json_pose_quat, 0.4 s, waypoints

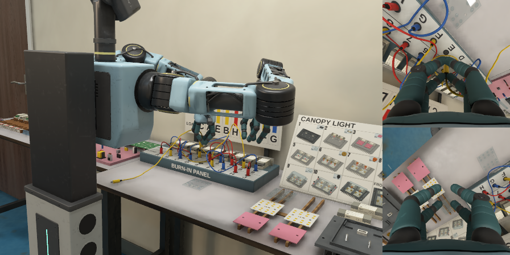R 362 -349 234, -17 12 -98, 57 82 0, 16, tips 19 -16 131, 19 16 131, -19 16 131, -19 -16 131. L 489 -76 154, 14 14 -98, -71 70 0, 0, tips 19 3 131, 19 -6 133, -19 -8 132, -19 8 131. Base. Camera -656 -821 504, 80 56 -22, 58 -81 3
{"right": {"position": [0.362, -0.349, 0.234], "rotation": [0.099, -0.298, -0.949, -0.031], "gripper": 0.016, "thumb": [0.019, -0.016, 0.131], "index": [0.019, 0.016, 0.131], "middle": [-0.019, 0.016, 0.131], "ring": [-0.019, -0.016, 0.131]}, "left": {"position": [0.489, -0.076, 0.154], "rotation": [0.090, -0.383, 0.919, 0.039], "gripper": 0.000, "thumb": [0.019, 0.003, 0.131], "index": [0.019, -0.006, 0.133], "middle": [-0.019, -0.008, 0.132], "ring": [-0.019, 0.008, 0.131]}, "base": [0.000, 0.000, 0.000]}

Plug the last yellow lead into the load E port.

{"right": {"thumb": [0.019, -0.016, 0.132]}, "left": {"position": [0.491, -0.076, 0.145], "rotation": [0.097, -0.379, 0.919, 0.041], "thumb": [0.019, -0.022, 0.115], "index": [0.019, 0.032, 0.103], "middle": [-0.019, 0.028, 0.105], "ring": [-0.019, -0.027, 0.106]}}
